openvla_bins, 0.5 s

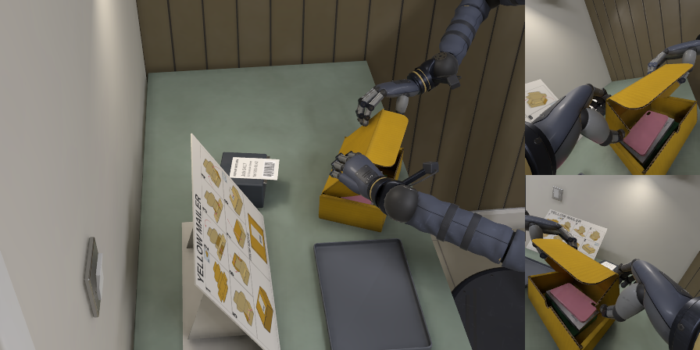R 277 -121 1780, -42 89 17, -86 -33 -39, 51, tips 15 14 124, 21 79 126, 3 80 125, -13 80 122, -27 82 109. L 212 2 1640, -4 18 98, 63 77 -12, 51, tips 15 -14 125, 21 -79 125, 4 -79 125, -12 -80 122, -28 -82 109. Base. Camera 2017, -1 -76 -65

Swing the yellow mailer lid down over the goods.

139 145 140 143 129 112 131 128 129 127 128 128 127 128 128 128 128 128 128 128 128 128 138 145 138 108 136 133 130 128 128 127 128 128 128 128 128 128 128 128 128 128 128 128 128 128 128
